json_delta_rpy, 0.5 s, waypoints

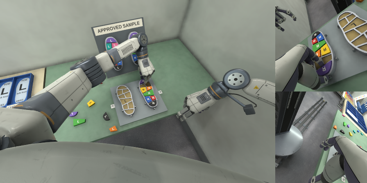R 365 -188 107, 0 1 -100, -49 87 1, 86, tips 15 -4 124, 24 98 126, 6 98 126, -10 40 66, -22 39 60. L 572 54 45, 0 0 -100, 83 56 0, 17, tips 15 -24 125, 15 -65 125, 7 -45 62, -10 -42 56, -22 -41 51. Base. Head 10 57. Camera 118 12 625, 53 9 -84, 17 -99 0

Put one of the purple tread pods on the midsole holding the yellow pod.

{"right": {"position": {"x": 0.1, "y": 0.0, "z": 0.0}, "thumb": {"thumb_x": 0.0, "thumb_y": -0.5, "thumb_z": 0.0}, "index": {"index_x": 0.0, "index_y": 0.2, "index_z": 0.0}, "middle": {"middle_x": 0.0, "middle_y": 0.7, "middle_z": -0.1}, "ring": {"ring_x": 0.0, "ring_y": 0.1, "ring_z": 0.1}, "little": {"little_x": 0.2, "little_y": 0.4, "little_z": -0.3}}, "left": {"position": {"x": -6.2, "y": -4.9, "z": 14.5}, "rotation": {"roll": -2.0, "pitch": 3.1, "yaw": -0.1}, "grip": 0.18, "thumb": {"thumb_x": 1.0, "thumb_y": -0.5, "thumb_z": 0.0}, "index": {"index_x": 0.0, "index_y": -4.6, "index_z": 0.9}, "middle": {"middle_x": 0.0, "middle_y": 1.0, "middle_z": 5.0}, "ring": {"ring_x": 0.0, "ring_y": 1.0, "ring_z": 4.0}, "little": {"little_x": 0.0, "little_y": 1.5, "little_z": 3.0}}, "base": {"forward": 0.0, "left": 0.1, "turn_left": 0.0}}
